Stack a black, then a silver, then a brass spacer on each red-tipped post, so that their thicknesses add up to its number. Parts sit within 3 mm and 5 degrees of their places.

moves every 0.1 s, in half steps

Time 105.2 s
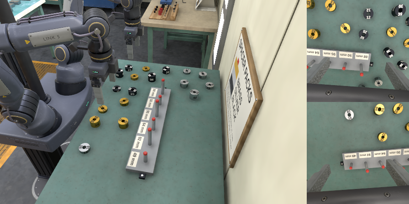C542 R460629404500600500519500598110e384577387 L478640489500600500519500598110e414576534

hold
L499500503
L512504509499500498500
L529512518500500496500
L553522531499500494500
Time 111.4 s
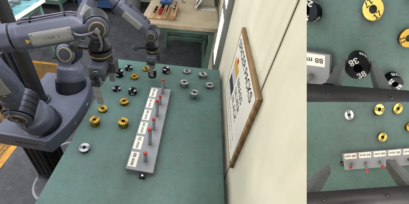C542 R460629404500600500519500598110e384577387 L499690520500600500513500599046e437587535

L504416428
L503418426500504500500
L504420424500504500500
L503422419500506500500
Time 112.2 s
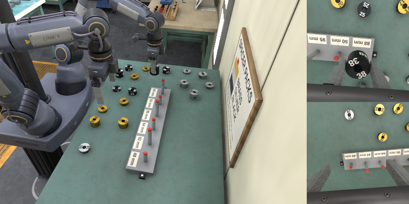C542 R460629404500600500519500598110e384577387 L502662485500600500520500598046e435583524

L504478396500508500500
L505494395500506500500
L506508396499506498500
L506522396499506498500
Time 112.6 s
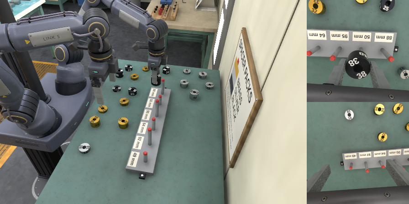C542 R460629404500600500519500598110e384577387 L503663463500600500525500597046e442586512

L505528402499506498500
L503528419
L502520443500502500500
L500510472500502500500
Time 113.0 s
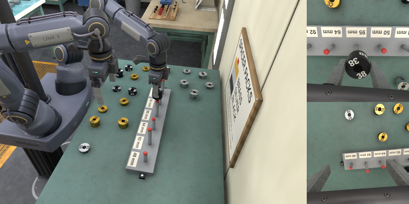C542 R460629404500600500519500598110e384577387 L504668448500600500528500596046e447592501

hold
hold
hold
hold
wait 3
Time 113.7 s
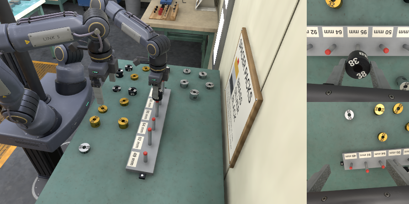C542 R460629404500600500519500598110e384577387 L504669448500600500528500596046e448593500

hold
L497504502
L497514502
L499520503
L499520503
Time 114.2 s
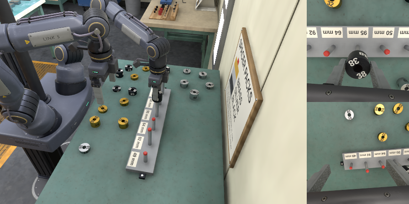C542 R460629404500600500519500598110e384577387 L504671448500600500528500596046e448593499

L498524501
L498532501
L498546501
L498556501
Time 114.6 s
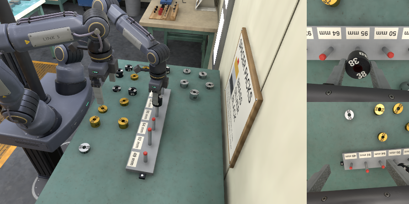C542 R460629404500600500519500598110e384577387 L504678448500600500528500596046e450595499

L498564501
L498566501e526526496
L499560503e524526497
L498544501e516520495
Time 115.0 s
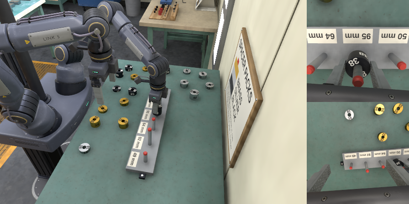C542 R460629404500600500519500598110e384577387 L504693448500600500528500596046e455600498

L498528501e508512493
L498516501500500500518
L498506501
hold
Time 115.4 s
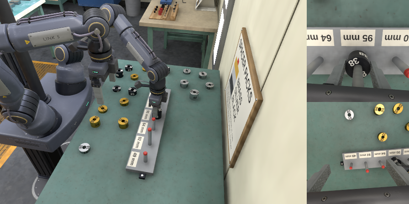C542 R460629404500600500519500598110e384577387 L504698448500600500528500596046e456602497

hold
hold
hold
hold
hold
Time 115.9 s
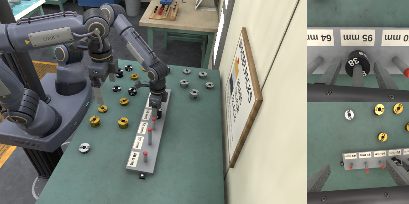C542 R460629404500600500519500598110e384577387 L504698448500600500528500596064e456601497

L497480502
L497456502
L498426501
L496408505
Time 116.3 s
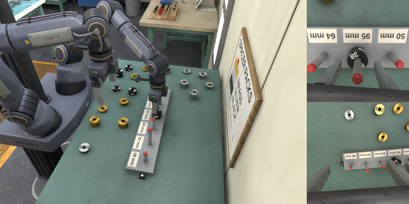C542 R460629404500600500519500598110e384577387 L504690448500600500528500596064e453598498

L488398519499496498500
L478406534499492494500
L463434556500486488500
L452464572501482486500
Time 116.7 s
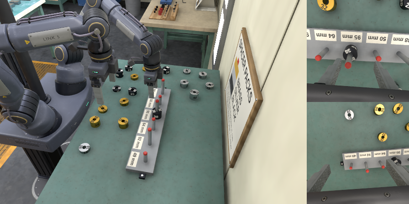C542 R460629404500600500519500598110e384577387 L499671456506600500521499598064e444588506

L446494583500478484500
L446516585498476480500
L446536585499474479500
L446546583499474479500
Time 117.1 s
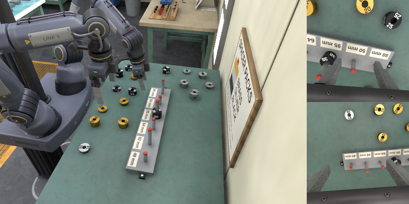C542 R460629404500600500519500598110e384577387 L488676473520598501503498600064e429579518

L449554579499476482500
L452558580499478482500
L454562576500480484500
L454562569501482486500
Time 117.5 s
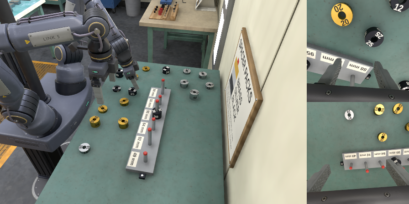C542 R460629404500600500519500598110e384577387 L478688489531595505488499599064e420576524

L461554556501486490500
L470542543500490493500
L482524525500494496500
hold
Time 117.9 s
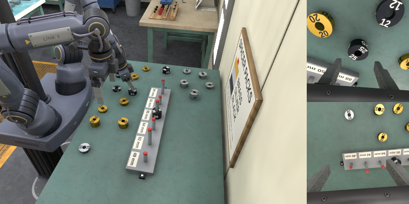C542 R460629404500600500519500598110e384577387 L473696497535593507482500598064e420576521

hold
hold
hold
L498524501
L498546501500500500492
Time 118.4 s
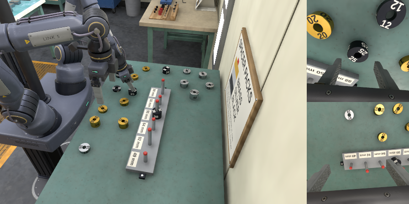C542 R460629404500600500519500598110e384577387 L473699497536593507481500598064e421576519

L498548501
L499534498
L497516499
L498506501
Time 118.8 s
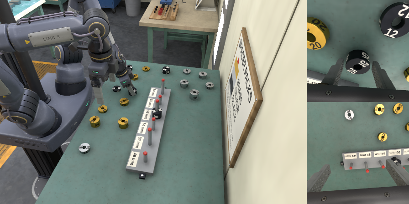C542 R460629404500600500519500598110e384577387 L473705496536593507481500598056e427578509

hold
L498500501500500500469
L498498501
hold
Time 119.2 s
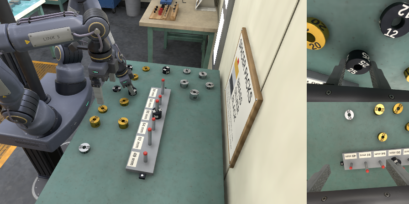C542 R460629404500600500519500598110e384577387 L473705497535593507481500598045e427578509

hold
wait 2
L500482500
L500460500
L504432500
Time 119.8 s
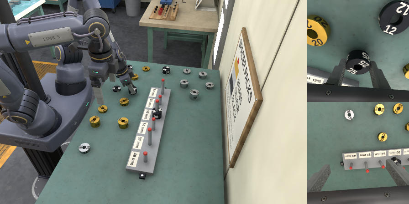C542 R461629404500600500519500598110e384577387 L474702497535593507481500598045e424577514

L511412498500502500500
L523402496500504500500
L535404493500506500500
L555418491500510500500
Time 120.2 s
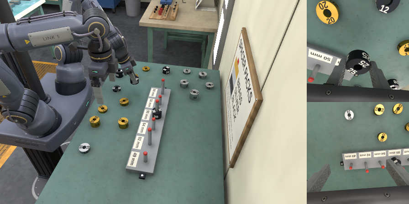C542 R460629404500600500519500598110e384577387 L477686496535593506483500599045e414575529

L575430486500514500500
L588454483500518500500
L596470481499520498500
L598482482501520497500
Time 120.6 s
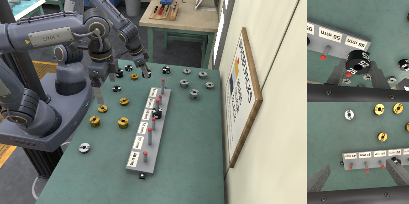C542 R460629404500600500519500598110e384577387 L493674493535594502494500600045e419576527

L597488483501518497500
L580496486499514498500
L557500490499510498500
L528500497
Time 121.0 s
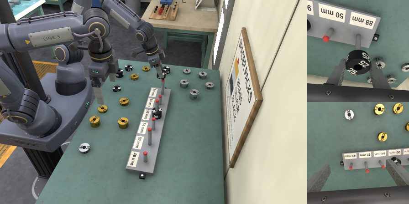C542 R461629404500600500519500598110e384577387 L513673490535594498506500600045e430580523

hold
hold
hold
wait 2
L497498499
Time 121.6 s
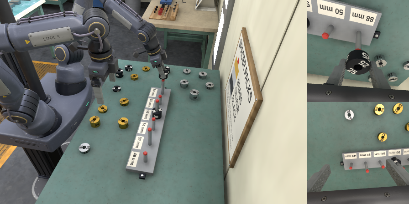C542 R460629404500600500519500598110e384577387 L514673489536593498506500600045e431581523

hold
hold
L497496499
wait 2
L498506501
L497516499500502500500
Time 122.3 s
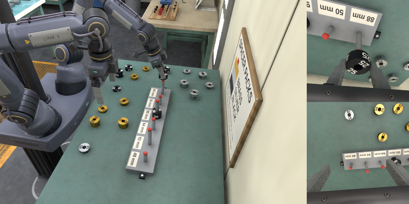C542 R460629404500600500519500598110e384577387 L514674489536593498507500600045e431581523

L497522499
L498520501
L498522501
L498530501
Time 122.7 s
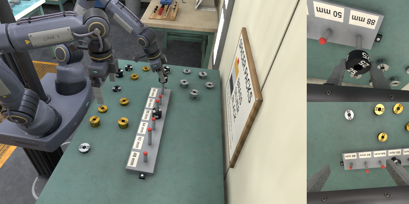C542 R460629404500600500519500598110e384577387 L514679489536593497507500600045e434582522

L497542499
L498552501
L497560499
L497562499499500498500
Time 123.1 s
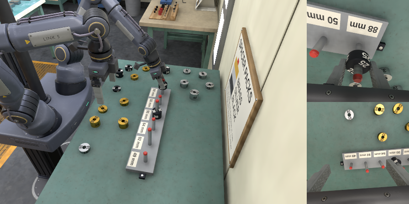C542 R460629404500600500519500598110e384577387 L514691489536593497507500600045e439585518

L498556501
L497542499
L497526499
L498514501500500500519
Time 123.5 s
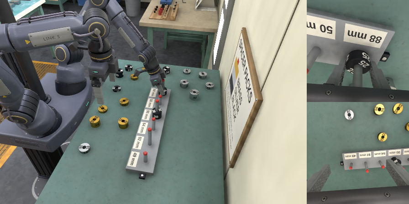C542 R460629404500600500519500598110e384577387 L514699489536593497507500600045e444588515

L498506501
hold
hold
hold
hold
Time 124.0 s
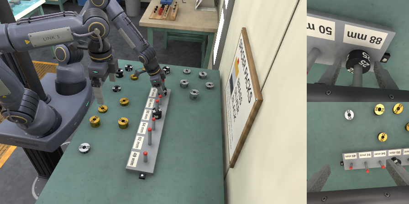C542 R460629404500600500519500598110e384577387 L514700489536593497507500600064e444588514

L498480501
L498458501
L497428502
L495410503
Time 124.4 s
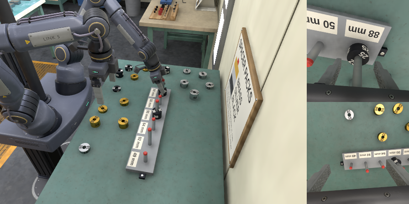C542 R460629404500600500519500598110e384577387 L514692489536593497507500600064e440585517

L488404512
L481414523501498502500
L468440537500498504500
L459472552501500509500
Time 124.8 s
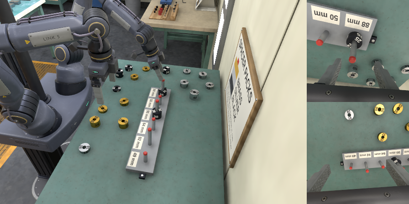C542 R460629404500600500519500598110e384577387 L510675494535594498506500600064e429580525

L449508567500500512500
L439528578501498513500
L435536582501496513500
L433534583502498515500
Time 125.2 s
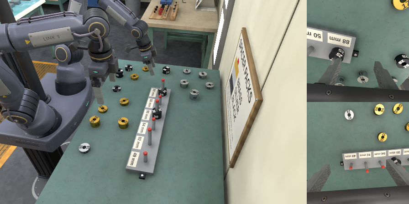C542 R460629404500600500519500598110e384577387 L499679508527596498506500600064e422579533

L431534584502498515500
L434532581500498516500
L433532583500498516500
L433530583500498516500
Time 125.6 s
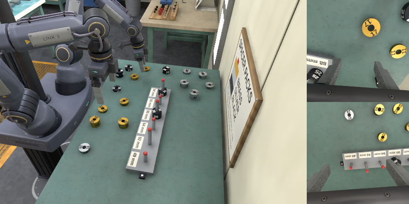C542 R460629404500600500519500598110e384577387 L485686526516599499504501600064e417578538

L431528584502498515500
L431528584502498515500
L433528583501498513500
L437528579501498513500
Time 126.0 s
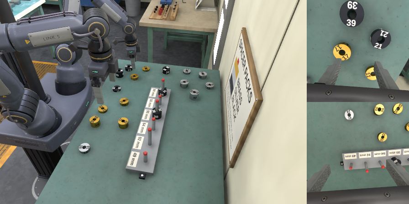C542 R460629404500600500519500598110e384577387 L472693543506600499503501600064e413578542

L446524566502498511500
L459518549
L477508525502500503500
L490500511501500502500
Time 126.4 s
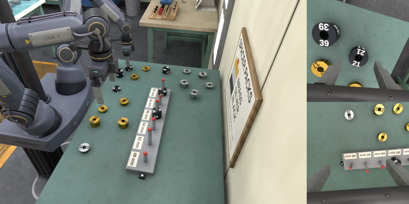C542 R460629404500600500519500598110e384577387 L463697554500600500502500600064e413579543

L498498501
hold
hold
hold
L499528498
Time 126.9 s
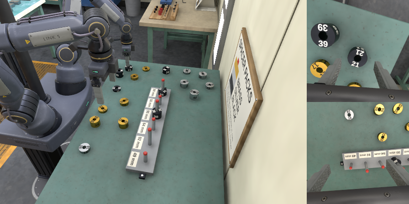C542 R460629404500600500519500598110e384577387 L463697554500600500502500600064e413579543

L499554498500500500492
L497558499
L498540501
L497520499
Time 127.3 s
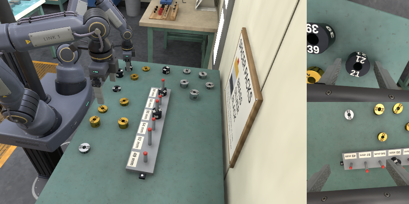C542 R461629404500600500519500598110e384577387 L463707554500600500502500600064e422582544

L497506499
hold
L498498501500500500469
hold
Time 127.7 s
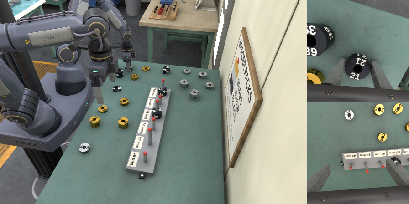C542 R460629404500600500519500598110e384577387 L463708554500600500502500600044e423583544

hold
hold
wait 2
L500484496
L504470491
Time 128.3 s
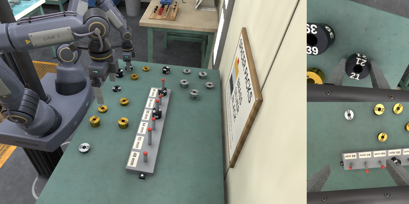C542 R461629405500600500519500598110e384577387 L463706553500600500502500600044e422582544

L514458469
L526456445500504500500
L539456424500506500500
L544462414500506500500
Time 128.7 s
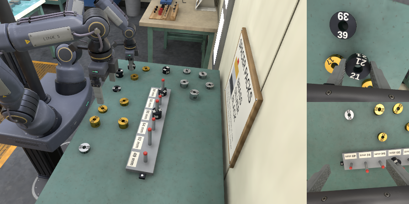C542 R460629404500600500519500598110e384577387 L470698542500600500505500600044e419580541

L547466407500506500500
L548468404500508500500
L547468407499508498500
L546470408499508498500
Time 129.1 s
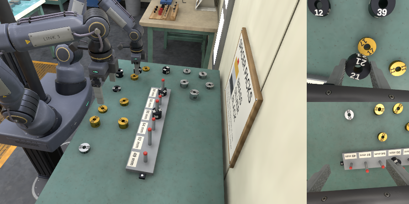C542 R461629404500600500519500598110e384577387 L479693525500600500509500600044e423580536

L549468406499508498500
L547468407500508500500
L547468407500508500500
L547470407500508500500
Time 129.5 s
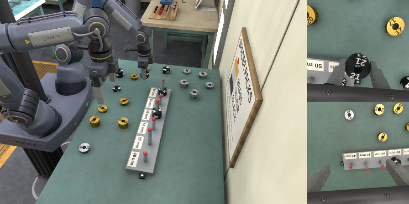C542 R460629404500600500519500598110e384577387 L490686503500600501516499599044e430581529

L546470408499508498500
L546470405499508498500
L547474410500506500500
L548480409500506500500
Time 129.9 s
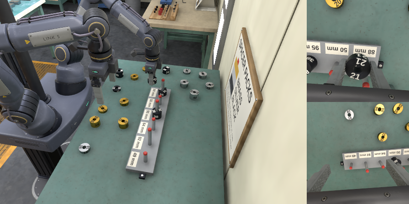C542 R460629404500600500519500598110e384577387 L500680484500600501521499598044e439584519

L548492409499506498500
L542504417499506498500
L527520443
L514528469
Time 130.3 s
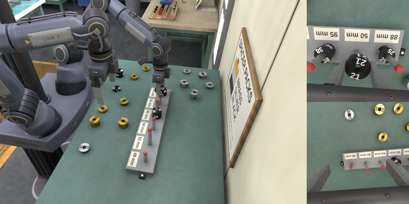C542 R461629404500600500519500598110e384577387 L508683469500600501524499597044e447591508

L504520491
L502506499
hold
hold
L497508502
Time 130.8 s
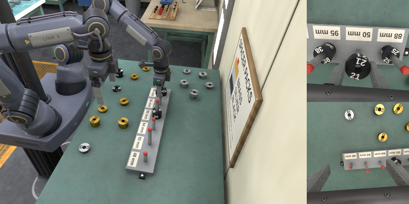C542 R460629404500600500519500598110e384577387 L509685468500600500524500597044e449592507

L498516504
L498522504
L498522501
L498530501
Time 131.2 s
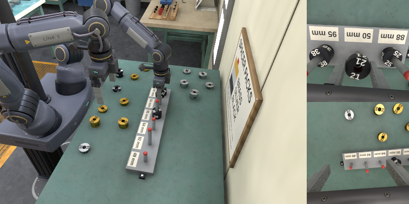C542 R460629404500600500519500598110e384577387 L508689468500600500524500597044e450594506

L498540501
L498550501
L498552501
L498540501
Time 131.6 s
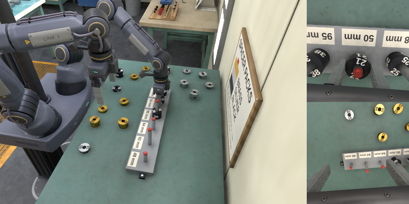C542 R460629404500600500519500598110e384577387 L509700468500600500524500597044e454597504

L498524501500502500520
hold
L498500501
hold
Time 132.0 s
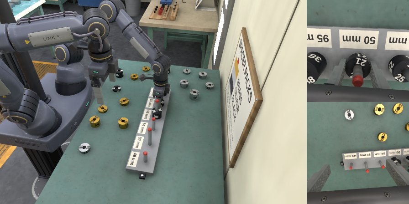C542 R460629404500600500519500598110e384577387 L508703468500600500524500597044e455599504

hold
hold
hold
hold
L497480499
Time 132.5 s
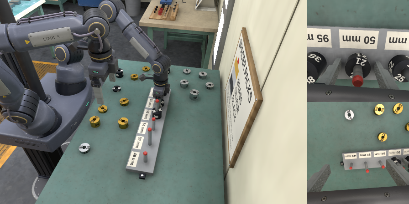C542 R460629404500600500519500598110e384577387 L509703468500600500524500597064e455599504

L498456501
L498426501
L499408503
L499396510
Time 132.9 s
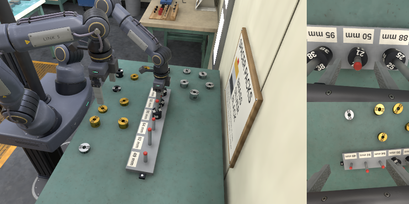C542 R460629404500600500519500598110e384577387 L509690469500600500525500597064e450594506

L502398522500498500500
L506414545
L508438569500496500500
L512472591500494500500
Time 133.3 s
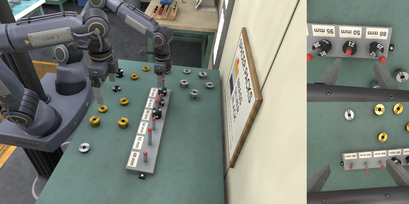C542 R460629404500600500519500598110e384577387 L510672477500600500523500597064e444588513

L515494605500494500500
L513512606501494502500
L516520609500494500500
L513526606500494500500
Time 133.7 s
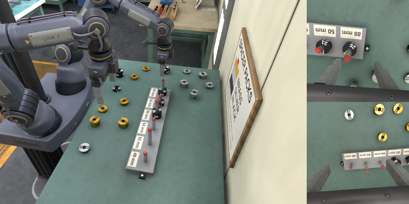C542 R460629404500600500519500598110e384577387 L513673496500600500519500598064e443588522

L515528607500492500500
L514530603500492500500
L514534603500494500500
L512540600500494500500
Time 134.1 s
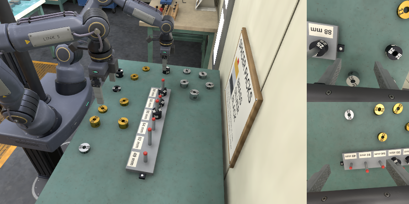C542 R460629404500600500519500598110e384577387 L517680520500600500514500599064e445591530

L513546597502494499500
L513552592502494499500
L512556583
L507552568500496500500
